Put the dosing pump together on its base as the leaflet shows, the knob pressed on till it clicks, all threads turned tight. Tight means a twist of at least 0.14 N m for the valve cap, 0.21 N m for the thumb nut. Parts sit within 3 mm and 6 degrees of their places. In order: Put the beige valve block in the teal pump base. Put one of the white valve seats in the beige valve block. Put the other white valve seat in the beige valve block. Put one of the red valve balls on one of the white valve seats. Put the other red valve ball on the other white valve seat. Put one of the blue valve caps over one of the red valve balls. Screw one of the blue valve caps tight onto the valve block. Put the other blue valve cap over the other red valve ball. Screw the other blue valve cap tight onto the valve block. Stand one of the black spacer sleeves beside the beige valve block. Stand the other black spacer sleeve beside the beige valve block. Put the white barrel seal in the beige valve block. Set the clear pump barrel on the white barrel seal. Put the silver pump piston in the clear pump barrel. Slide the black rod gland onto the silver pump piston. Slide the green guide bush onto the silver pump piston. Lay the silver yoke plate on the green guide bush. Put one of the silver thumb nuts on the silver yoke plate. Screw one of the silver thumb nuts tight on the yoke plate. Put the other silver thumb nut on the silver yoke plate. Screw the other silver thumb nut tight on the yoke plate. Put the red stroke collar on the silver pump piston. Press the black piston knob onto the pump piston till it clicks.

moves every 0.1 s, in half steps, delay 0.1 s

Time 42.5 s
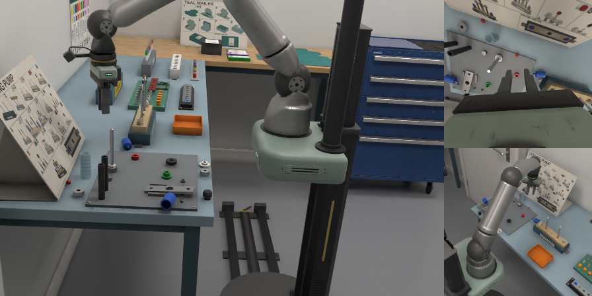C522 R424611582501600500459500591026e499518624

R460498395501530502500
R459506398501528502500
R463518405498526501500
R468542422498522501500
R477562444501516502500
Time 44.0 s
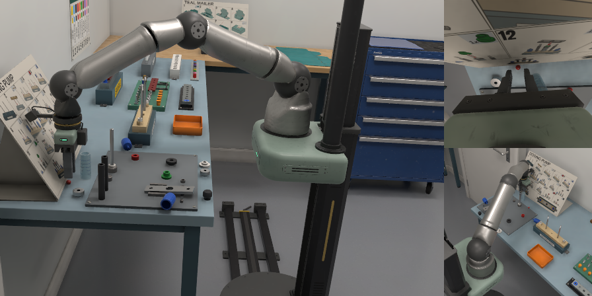C522 R410643548500600500491500600026e481553596

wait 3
R500514500
R501528502
R501530502
R500522500
R502514499
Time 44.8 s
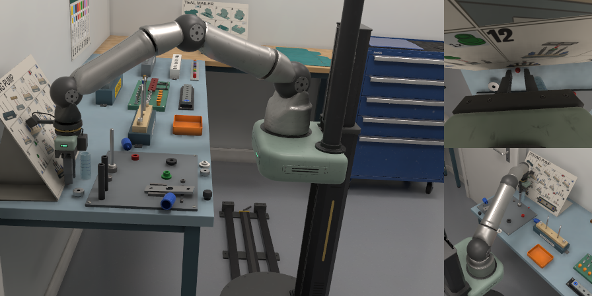C522 R410647549500600500491500600026e480555596

hold
R500498500
R500498500500500500474
hold
R500500500
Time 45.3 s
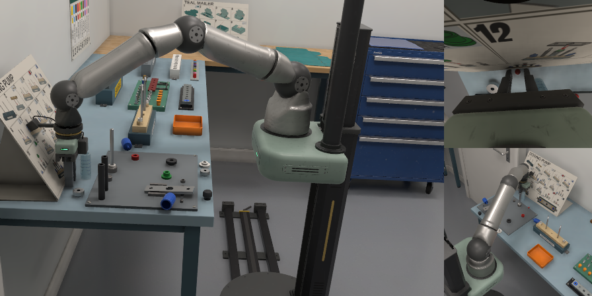C522 R411649549500600500491500600017e480556596

hold
hold
hold
R500484500
R500462500
R501436504500502500500
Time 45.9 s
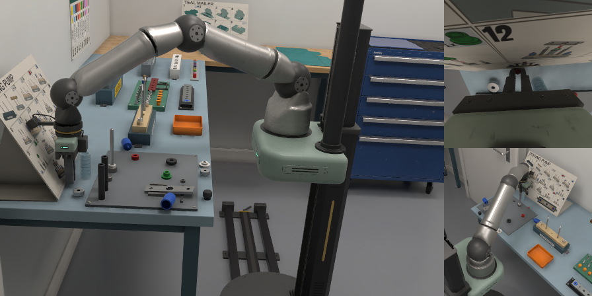C522 R410646548500600500491500600011e480555596

R503416511500504500500
R511402528500508500500e522436531
R520400546500512500500e530422543
R530414570502518499500
R537434587501522498500
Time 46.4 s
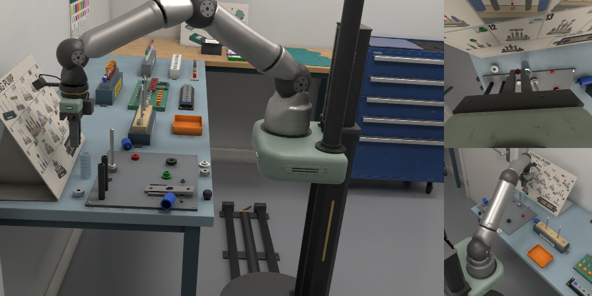C522 R414622557499600500499500600011e486540602

R540460599499526498500
R543480608500528500500
R546490611500530500500
R544496610499530498500
R543500608501528498500
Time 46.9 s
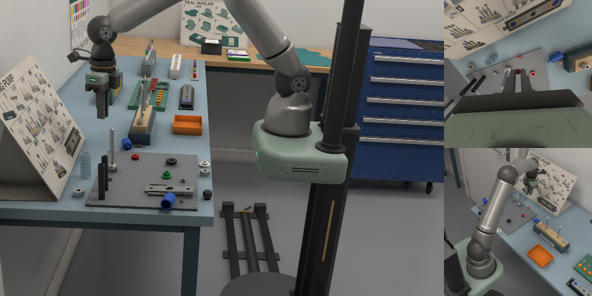C522 R425614582499600499522501598011e500519618

R544500610502528499500
R546498609500528500500
R546500609500528500500
R542506604501528498500
R537514595501526498500
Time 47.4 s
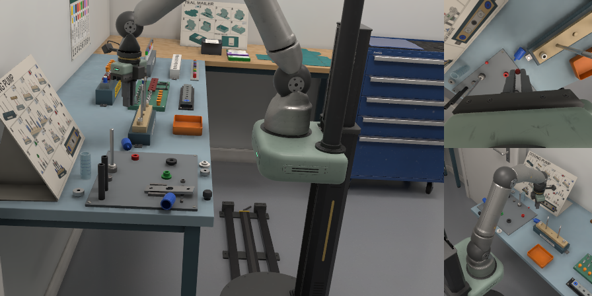C522 R438614616499600500550501586011e513508629

R528536571500518500500
R518554545500512500500
R509550522
R502536508
R502520501
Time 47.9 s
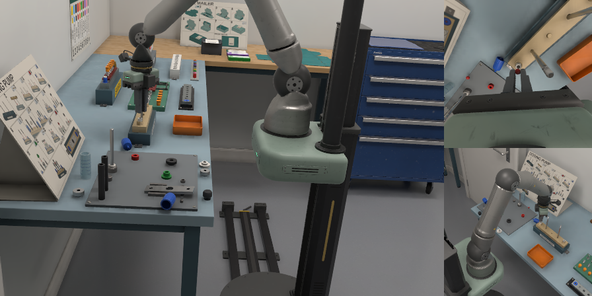C522 R444625630500600500561500579011e514508634

R500510500
hold
hold
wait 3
R499502498
R499504498
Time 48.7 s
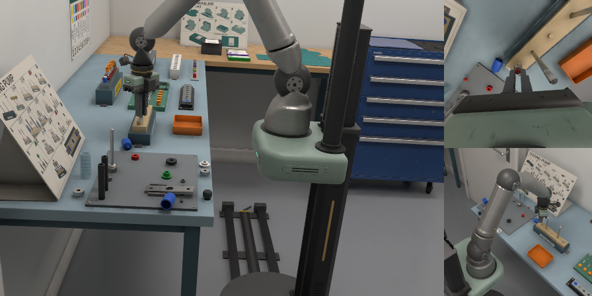C522 R444627630500600500561500579011e512508634

R500506500
R502508499
R500508500
R500506500
hold
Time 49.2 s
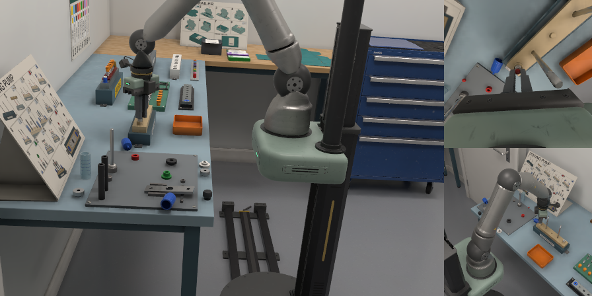C522 R444629630500600500561500579011e511509634

R500502500
hold
hold
hold
R500500500500502500510
R500500500500502500509
